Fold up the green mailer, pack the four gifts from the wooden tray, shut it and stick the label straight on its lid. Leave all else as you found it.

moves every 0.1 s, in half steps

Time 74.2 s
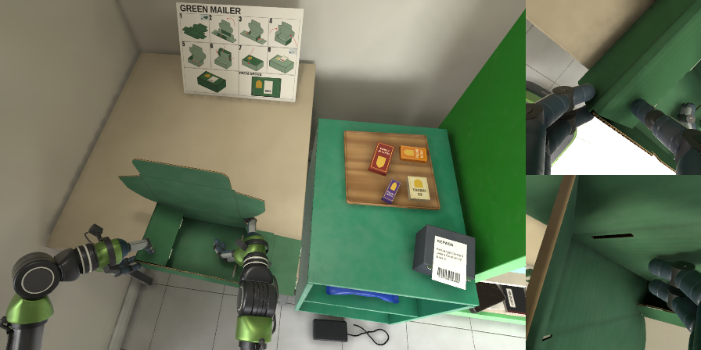C560 R470706322444556562441525424076t500448645i512541645m488542646e484679188 L416695302526595519581468549034t500526646i512474647m488475647e375679202

L510518510473504536500t500496499m500504499
L510518510473506536500t500492498i500505499m500506499
L510522508475506536500t500486495i500510497m500511497
L507524507475506536500t500481492i500517495m500516495
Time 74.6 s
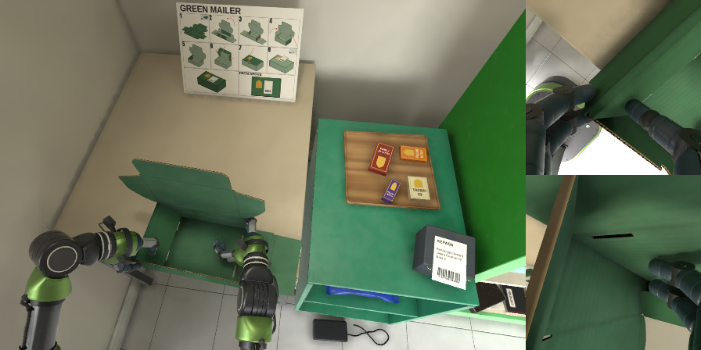C560 R470706322444556562441525424076t500448645i512541645m488542646e484679188 L416697302506600505587492549023t500518643i512476646m488478645e379676213

L507526505478506535500t500477489i500524492m500522492
L507528505482506532500t500483492i500524492m500521493
L507528505487506525500t500490496i500524492m500520493
L507530505490504520500t500496499i500516496m500514496
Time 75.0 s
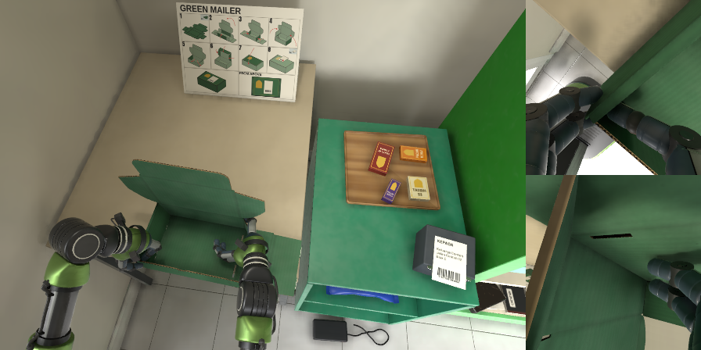C560 R470706321444556562441525424077t500447645i512540645m488542646e483679188 L415699302489599495588512547001t500503637i512482643m488486643e383673220

Lt500501502i500511498m500509498
L507526507495502507500t500506504i500507499m500505500
Lt500510505i500504500m500501501
Lt500511505i500502500m500499501
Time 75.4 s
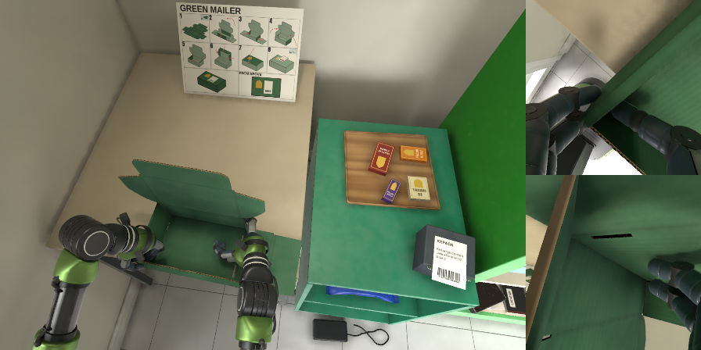C560 R470706321444555562441525424077t500447645i512540645m488542646e484679188 L416701302484598493587517546007t500507640i512481645m488485644e384673222

Lt500509504i500501501m500498502
Li500501500m500498501
L503510504t500501500i500503500m500501500
Lt500498499
Lt500496498i500505499m500504499
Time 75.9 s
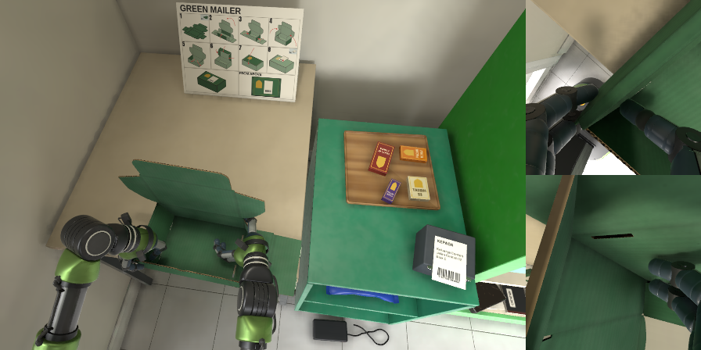C560 R470706322444556562441525424076t500448645i512541645m488542646e484679188 L416701302484599493587517546018t500515643i512477646m488481646e384673222

L503510504500502498500t500498500i500503500m500502500
L504514507501504496500t500500501i500501500m500501500
L504520507501506494500t500502501i500499500m500499500
L504528507m500499500
